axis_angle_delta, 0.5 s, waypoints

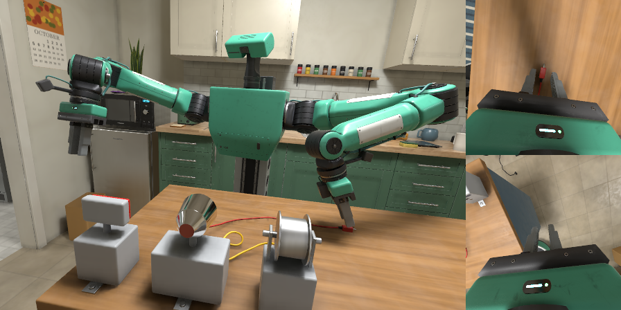R 653 -304 168, 25 1 -97, 1 -100 0, 22. L 468 387 38, -7 41 -91, 98 17 0, 32. Base. Camera 1087 255 332, -92 -29 -25, -31 95 6

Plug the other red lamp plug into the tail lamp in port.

right position: 0.0 0.0 0.0
left position: 0.0 -0.1 -2.3; rotation: -0.01 -0.11 -0.99 0.4
base: 0.0 0.0 0.0
